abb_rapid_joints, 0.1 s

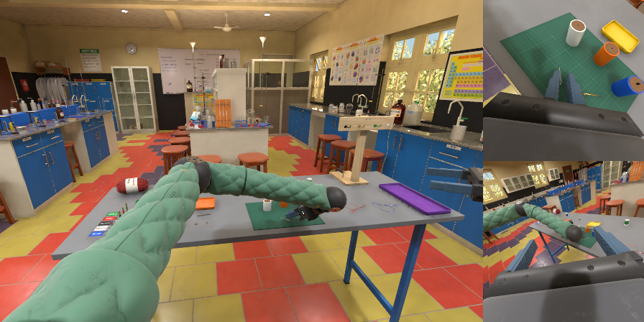R joints 59 11 -25 80 -73 76 -47, 900 50 304, -11 99 -8, 99 11 -2, 110. L joints 93 42 -108 83 -126 108 129, 900 463 29, 1 79 -62, 100 -1 0, 15. Torso joints 593. Camera 137 64 543, 72 62 -31, 66 -76 -1
T_ROB_R: MoveAbsJ [58.6,11.3,-24.8,80.0,-72.5,76.1,-47.2], vmax, fine, tool0;
T_ROB_R: g_MoveTo 110.0;
T_ROB_L: MoveAbsJ [92.7,42.3,-107.6,83.4,-126.3,108.4,128.6], vmax, fine, tool0;
T_ROB_L: g_MoveTo 15.5;
Set_torso [593.1];

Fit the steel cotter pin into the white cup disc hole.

T_ROB_R: MoveAbsJ [58.8,11.0,-24.4,79.9,-72.9,76.5,-46.8], vmax, fine, tool0;
T_ROB_L: MoveAbsJ [93.4,42.0,-109.1,83.2,-125.4,107.4,129.2], vmax, fine, tool0;
Set_torso [588.5];
